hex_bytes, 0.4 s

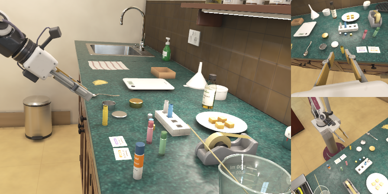R -162 248 724, 68 63 39, 49 0 -87, 42. Camera 359, 3 32 95, 100 -9 0

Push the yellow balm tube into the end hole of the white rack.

7FD7F980B800800800B51
